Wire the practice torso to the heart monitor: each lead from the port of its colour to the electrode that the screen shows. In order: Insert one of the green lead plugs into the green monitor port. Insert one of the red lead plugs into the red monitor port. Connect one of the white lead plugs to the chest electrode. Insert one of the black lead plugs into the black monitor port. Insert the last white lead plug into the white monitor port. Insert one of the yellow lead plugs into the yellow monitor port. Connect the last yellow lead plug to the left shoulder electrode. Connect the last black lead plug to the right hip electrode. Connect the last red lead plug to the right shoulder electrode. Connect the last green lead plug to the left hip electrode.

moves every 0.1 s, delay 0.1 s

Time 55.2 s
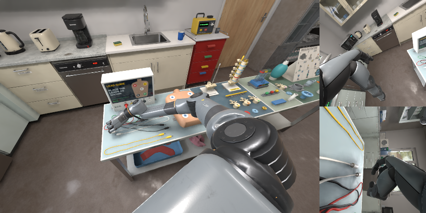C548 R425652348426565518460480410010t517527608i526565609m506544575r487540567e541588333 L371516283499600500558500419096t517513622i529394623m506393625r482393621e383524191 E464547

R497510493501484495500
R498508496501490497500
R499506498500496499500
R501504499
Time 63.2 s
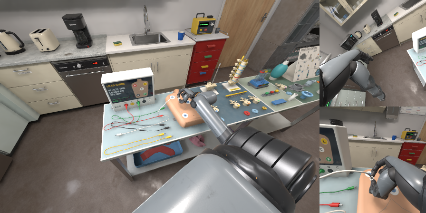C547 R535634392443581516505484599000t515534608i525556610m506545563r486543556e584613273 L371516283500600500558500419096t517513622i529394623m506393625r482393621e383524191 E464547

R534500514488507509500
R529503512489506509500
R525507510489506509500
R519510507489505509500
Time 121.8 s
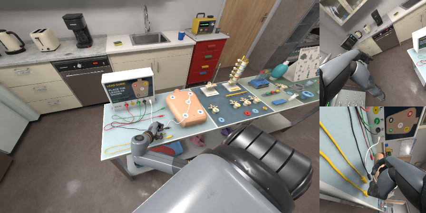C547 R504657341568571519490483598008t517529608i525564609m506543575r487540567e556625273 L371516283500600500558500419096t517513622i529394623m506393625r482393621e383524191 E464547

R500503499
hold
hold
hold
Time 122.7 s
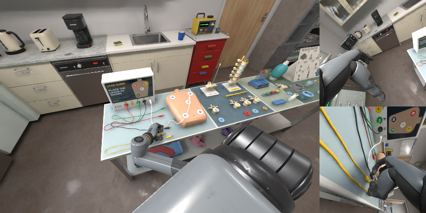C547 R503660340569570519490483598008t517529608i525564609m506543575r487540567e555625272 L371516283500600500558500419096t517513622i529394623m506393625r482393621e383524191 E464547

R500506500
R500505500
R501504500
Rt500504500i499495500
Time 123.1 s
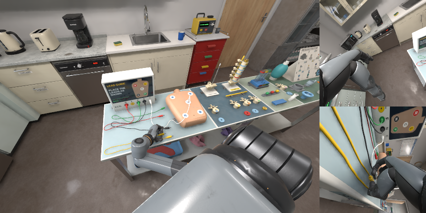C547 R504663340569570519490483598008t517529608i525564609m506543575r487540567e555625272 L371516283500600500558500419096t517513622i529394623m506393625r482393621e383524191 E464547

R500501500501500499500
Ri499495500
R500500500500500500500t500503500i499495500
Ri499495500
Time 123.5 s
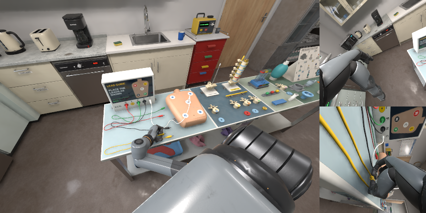C547 R504664340569569520490482598002t517532608i525559609m506543575r487540567e554625272 L371516283500600500558500419096t517513622i529394623m506393625r482393621e383524191 E464547

R501501500t501500499i500497499
R501502500t501507496i499492495m500500498r500500498
R500503500t502513493i499487492m500500497r500500497
Rt503515493i499486492m500500497r500500497
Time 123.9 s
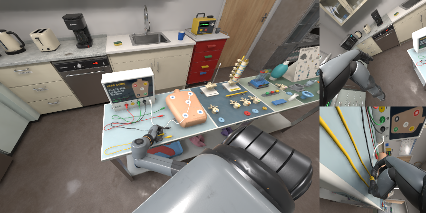C547 R504664340569570519490482598000t517533608i525556609m506543574r487540566e554625272 L371516283500600500558500419096t517513622i529394623m506393625r482393621e383524191 E464547

Rm500500497r500500497
Rm500500497r500500497
Rm500500497r500500497
Rm500500497r500500497
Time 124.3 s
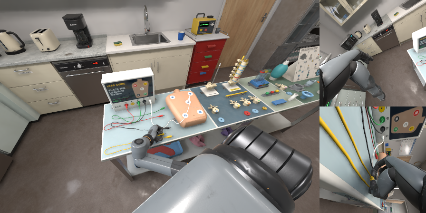C547 R503664340569570520490482598000t516533608i525556609m506544570r487540562e554625272 L371516283500600500558500419096t517513622i529394623m506393625r482393621e383524191 E464547

hold
Rm500500497r500501498
Rt503513494i499488492m500500499
Rt502507497i499495496m500500503r500500503
Rt501500499i500503499m500500506r500499506
Rt501497500i500506500m500500506r500499508
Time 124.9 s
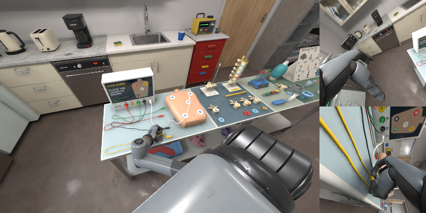C547 R503664340569570520490482598000t516533608i525556609m506543567r487541559e554625272 L371516283500600500558500419096t517513622i529394623m506393625r482393621e383524191 E464547

Rt501496500i500507500m500500506r500500505
hold
Rt501497500i500505501
Rt501498501
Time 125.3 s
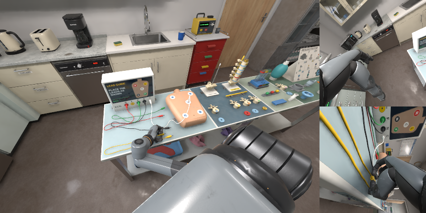C547 R503664340569570519490483598005t517531607i525562608m506543575r487540566e554625272 L371516283500600500558500419096t517513622i529394623m506393625r482393621e383524191 E464547

R501501500496500499500
R500501501490500497500t501499501i500501501
R500502501489500497500i500501502
R500502501494500498500t500501500i500500502
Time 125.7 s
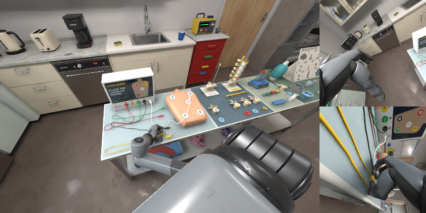C547 R504664340570569515490489599008t518529608i526564608m506543575r487540567e553625272 L371516283500600500558500419096t517513622i529394623m506393625r482393621e383524191 E464547

hold
Ri500500502
Rt500504500i500496501
Ri500495500
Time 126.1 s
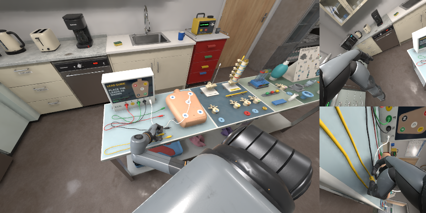C547 R503664341571569512490494599007t518530608i525563609m506543575r487540567e552625273 L371516283500600500558500419096t517513622i529394623m506393625r482393621e383524191 E464547

Ri500495500
Rt500502500i500495500
Rt500502500i500495500
Rt500500499i500498499m500500499
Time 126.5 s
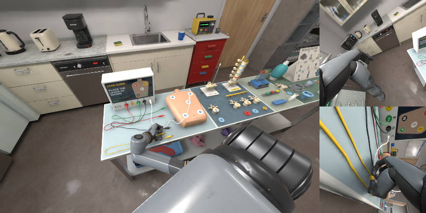C547 R503664341571569512490494599001t518533608i525559609m506543575r487540567e552625273 L371516283500600500558500419096t517513622i529394623m506393625r482393621e383524191 E464547

Rt501505496i500495496m500500497r500500498
Rt501511494i499490494r500500497
Rt501512494i499489494m500500497r500500497
Ri499488494m500500497r500500497
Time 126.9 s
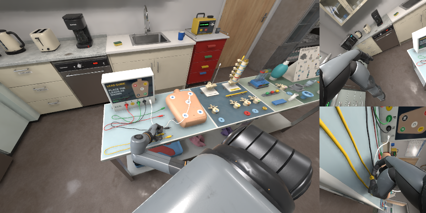C547 R503664341571569512490494599000t517534607i525558608m506543573r487540565e552625273 L371516283500600500558500419096t517513622i529394623m506393625r482393621e383524191 E464547

Rt503512495m500500497r500500497
Rm500500497r500500497
Rt503513494i499487493m500500497r500500497
R501499500t504518490i499483489m500500497
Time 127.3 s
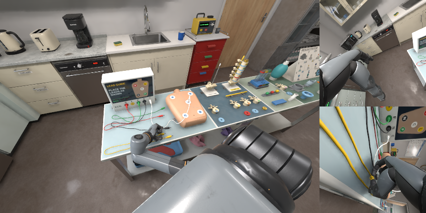C547 R503664341571569512490494599000t517534607i525558608m506543569r487540561e552625273 L371516283500600500558500419096t517513622i529394623m506393625r482393621e383524191 E464547

R501497500t504519490i499482488m500500497r500501498
R500492501502497500500i499482488m500500497r500501498
R497486504506491501500t503514493i499486492m500500497r500501498
R493483507509486501500t502510496i499490495m500501498r500501498
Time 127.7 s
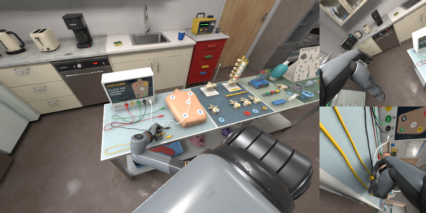C548 R503662341571569515486492599000t517534607i525557609m506544565r487541558e555625273 L371516283500600500558500419096t517513622i529394623m506393625r482393621e383524191 E464547

R491484510509483501500t502509496
R490485512507483500500m500501499r500501499
R490485513506483500500t503512495i499489493m500501500r500501500
R488486514506482500500t502510496i499490494
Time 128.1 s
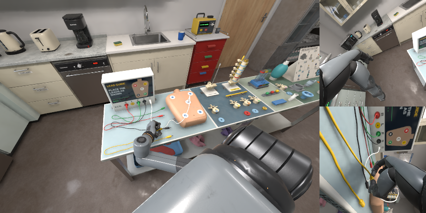C547 R500655346565567537466482592000t517534608i525557609m506545563r487542556e561623276 L371516283500600500558500419096t517513622i529394623m506393625r482393621e383524191 E464547

R486488515506482500500
R483489518505482500500t502511495i499489493
R480492520503482500500t502510495i499490494
R477494522502482500500i499489493e506491524
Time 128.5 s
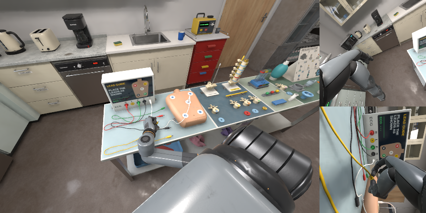C547 R493650353552562558443475578000t517534608i525557609m506545563r486543556e568620282 L371516283500600500558500419096t517513622i529394623m506393625r482393621e383524191 E464547

R475496523501483500500t503513494i499487492e503491525
R475497524500484500500t504515492i499486490e500491524
R475497523499484499500t504517491i499484489
R475497523498485499500t504519489i499482487
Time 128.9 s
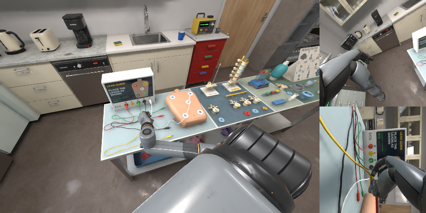C548 R482648363537561570425474561000t517534608i525557609m506545563r486543556e569616292 L371516283500600500558500419096t517513622i529394623m506393625r482393621e383524191 E464547

R475497524497486500500t504520488i498481486
R475497524496486499500
R474496524496485498500
R475497523496484498500
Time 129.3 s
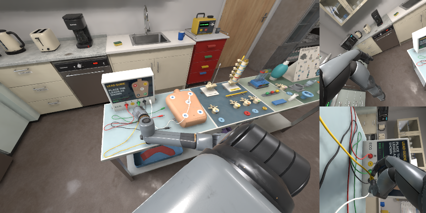C547 R470647374522563574413478545000t516534608i525557609m506545563r486543556e566613302 L371516283500600500558500419096t517513622i529394623m506393625r482393621e383524191 E464547

R476498522496484498500
R479500519496484497500
R482504515496483496500
R485508510496482496500
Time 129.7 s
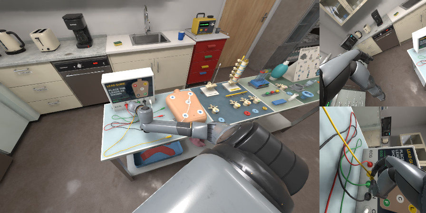C548 R459646383508567574404484524000t516534608i525557609m506545563r486543556e562607312 L371516283500600500558500419096t517513622i529394623m506393625r482393621e383524191 E464547

R489510507496482496500
R492510505497483496500
R493510505497485495500
R494508505497489496500
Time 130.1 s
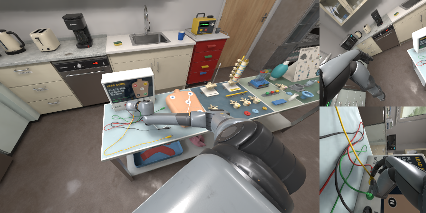C548 R454650387493570571400491499000t516534608i525557609m506545563r486543556e561599322 L371516283500600500558500419096t517513622i529394623m506393625r482393621e383524191 E464547

R497505505498494498500
R499503503499497500500t505519490i499482487
R499500502500499500500t505514493i499485490m500500499r500501499
Rt504510495i499489493
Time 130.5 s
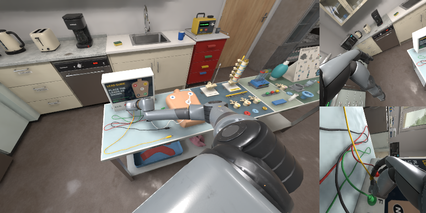C548 R452653389488573568401495488000t516534608i525557609m506545563r486543556e559593327 L371516283500600500558500419096t517513622i529394623m506393625r482393621e383524191 E464547

Rt503509496i499490494
hold
Ri499490493m500500501r500499501
hold
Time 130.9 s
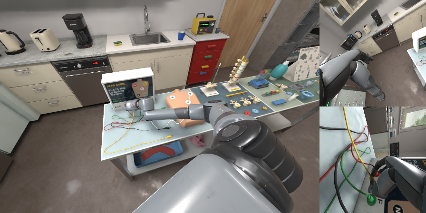C548 R452653389488573568401495488000t518534608i525557609m506545562r486544556e559593327 L371516283500600500558500419096t517513622i529394623m506393625r482393621e383524191 E464547

R500501501501498501500
R499502504503495501500
R499502506503495501500
R498500506
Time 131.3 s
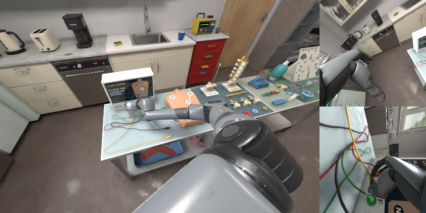C547 R451653390486571569401495485001t518534608i525557609m506545563r486543556e559593327 L371516283500600500558500419096t517513622i529394623m506393625r482393621e383524191 E464547

R498500506
R498499505
R498499504
R499499504t501511495i499490494
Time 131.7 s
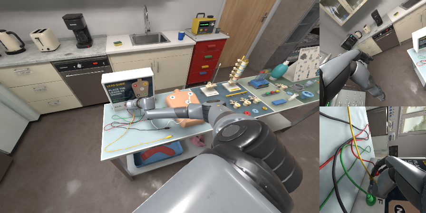C547 R451653392484570569402494483001t518534608i525557609m506545563r486543556e557593328 L371516283500600500558500419096t517513622i529394623m506393625r482393621e383524191 E464547

R499500503t502513493i499488492
Rt502516492i499486491
Rt503518491i499485490
Rt503519489i499483488
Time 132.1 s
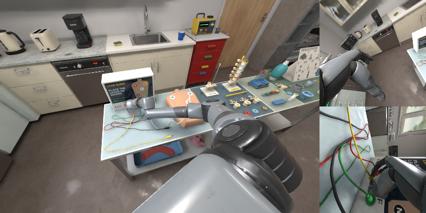C547 R450653393484570569402494483001t518534608i525556609m506545563r486543556e557593328 L371516283500600500558500419096t517513622i529394623m506393625r482393621e383524191 E464547

Rt503521488i498481487
R499500503t504522487i499481486
R499500504
R499500506i499480485
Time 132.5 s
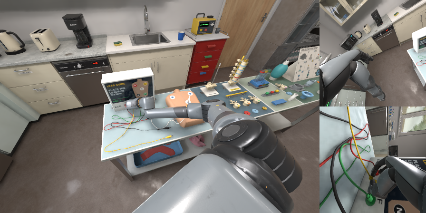C547 R450653393484570569402494483001t518534608i525556609m506545563r486543556e557593328 L371516283500600500558500419096t517513622i529394623m506393625r482393621e383524191 E464547

R499500506
R499501505
R499501506
L499500501
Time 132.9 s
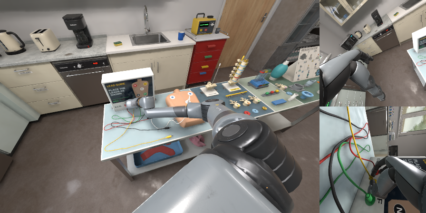C547 R450653394484570569402494483001t518534608i525556609m506545563r486543556e556592329 L371516283500600500558500419096t517513622i529394623m506393625r482393621e383524191 E464547

hold
hold
hold
R500501501
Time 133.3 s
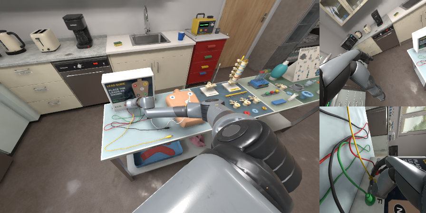C547 R450653394484570569402494483001t518533608i525556609m506545563r486543556e556592329 L371516283499600500558500419096t517513622i529394623m506393625r482393621e383524192 E464547

R500501502t503519490i499484489
R499501502t502515493i499487492m500500499r500501499
Rt501510495i499491494
R500501501t501507496i500493496
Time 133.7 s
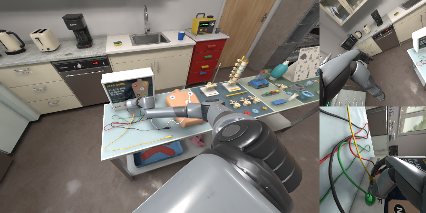C547 R450653394484570569402494483001t518534608i525556609m506545563r486543556e556592328 L371516283500600500558500419096t517513622i529394623m506393625r482393621e383524191 E464547

Rt501506497i500495497
R499502500t501504498i500496498m500500501r500499501
R499503500t500504499i500497499
Rt500503499i500498499m500499503r500499502
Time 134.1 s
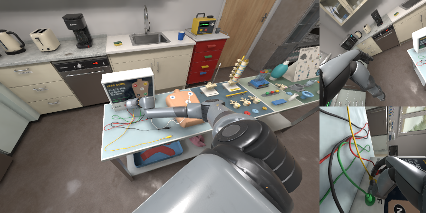C547 R450653393484570569402494483001t518533608i525556608m506545563r486543556e556593328 L371516283500600500558500419096t517513622i529394623m506393625r482393621e383524191 E464547

R500503499m500499503r500499503
R500502498i500499499m500499504r500499503
R501502495500501500500t501502499m500500503r500499503
R502502493m500500503r500499503
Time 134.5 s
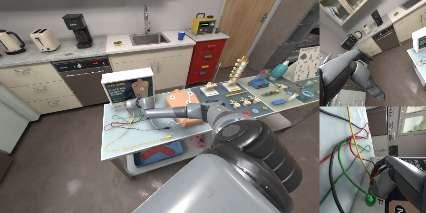C547 R450653393484570569402494483001t517533608i525556608m506544566r487542559e556593328 L371516283500600500558500419096t517513622i529394623m506393625r482393621e383524191 E464547

R503501491500501500500i500499500
R502500492t501502499m500500502r500500502
R502501495m500500502
R500500499500501500500r500500501
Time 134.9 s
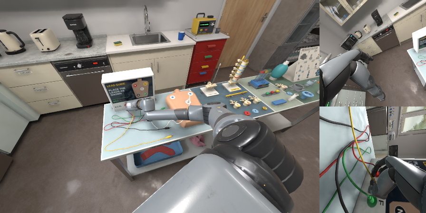C547 R451654390485570570401494484000t518534607i525556608m506544569r487541562e558595326 L371516283500600500558500419096t517513622i529394623m506393625r482393621e383524191 E464547

hold
hold
Rt499504501i499496501m500500504r500499504
hold
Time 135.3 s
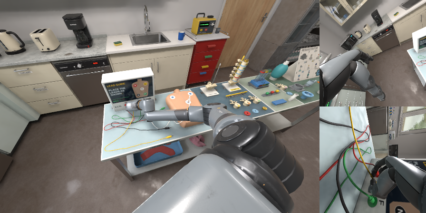C548 R451654390485570570401494485000t518535607i525555608m506544571r487541563e558595325 L371516283500600500558500419096t517513622i529394623m506393625r482393621e383524191 E464547

Rt500501500i500498500
Rt500502499i500498499r500501500
Rt500504498i500497498m500500499r500500499
R498500504t500507497i499494496m500500497r500500497
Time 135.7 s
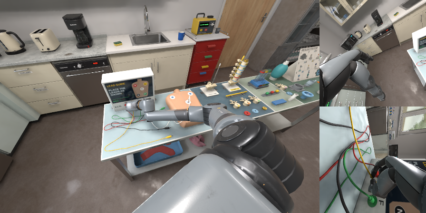C547 R451654390485570570401494485000t518536608i524553609m506544575r487540566e558595326 L371516283500600500558500419096t517513622i529394623m506393625r482393621e383524191 E464547

R498500507t501510496i499491495r500500497
R498500510i499491494m500500497r500500497
R498500511t501510496m500500497r500500497
R498500512m500500497r500500497
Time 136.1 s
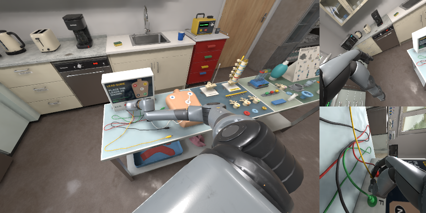C547 R450654391485570570401494485000t518536607i524553609m506544571r487540563e557595327 L371516283499600500558501419096t517513622i529394623m506393625r482393621e383524192 E464547

R498501513m500500497r500500497
R498501512
R498501511m500500497r500501497
R498501512
